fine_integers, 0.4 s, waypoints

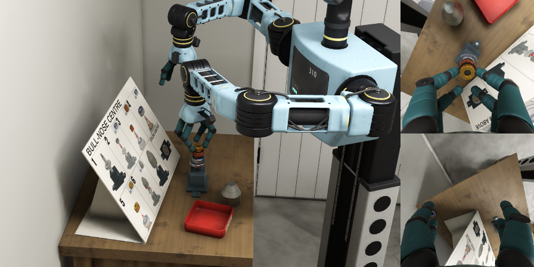R 342 -377 200, 0 0 -100, -65 76 0, 112, tips 19 -66 131, 19 66 131, -19 66 131, -19 -66 131. L 383 -135 136, 0 1 -100, 98 22 0, 27, tips 19 21 131, 19 -22 131, -19 -15 129, -19 15 129. Base. Camera 895 1344 1108, -29 -81 -52, -95 33 2
34204,-37737,19966,10843,-29449,-16,11170,1859,-6590,13113,1857,6581,13116,-1857,6580,13117,-1857,-6576,13119,38283,-13550,13631,-19588,-24495,-44,2664,1858,2094,13066,1857,-2191,13109,-1857,-1547,12865,-1857,1485,12861,0,0,0

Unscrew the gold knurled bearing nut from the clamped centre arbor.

34211,-37726,19971,10842,-29441,-16,11170,1859,-6583,13116,1857,6567,13122,-1857,6567,13122,-1857,-6567,13122,36495,-12929,13670,-29550,-10536,-77,2763,1858,2166,13045,1857,-2200,13103,-1857,-2114,13044,-1857,2086,13050,-15,5,-1
